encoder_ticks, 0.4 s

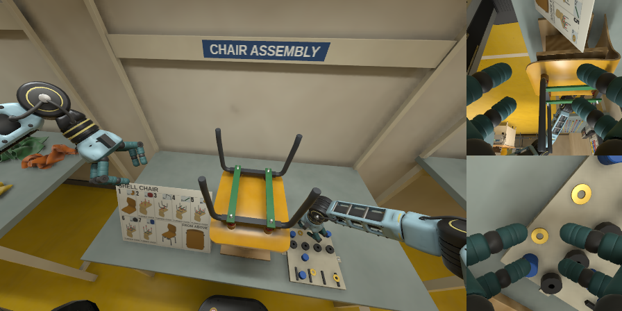R joints 65 48 -112 84 -117 50 13, 444 -306 767, 8 -11 -99, -78 -62 0, 24, tips 19 -20 109, 19 20 109, -19 20 109, -19 -20 109. L joints 82 85 -68 111 -60 94 21, 386 306 1167, -7 -45 -89, 99 -16 0, 54, tips 19 35 117, 19 -35 118, -19 -35 118, -19 35 118. Torso joints 800. Base. Camera 136 8 1504, 72 6 -70, 8 -100 0
2785,2598,775,3004,721,2620,2199,24,19,-20,109,19,20,109,-19,20,109,-19,-20,109,2978,3018,1277,3306,1368,3122,2283,54,19,35,117,19,-35,118,-19,-35,118,-19,35,118,800,0,0,2048

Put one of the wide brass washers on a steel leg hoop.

2764,2566,785,2948,740,2607,2204,24,19,-20,109,19,20,109,-19,20,109,-19,-20,110,2978,3018,1277,3305,1368,3123,2282,54,19,34,117,19,-35,118,-19,-35,118,-19,36,117,800,0,0,2048
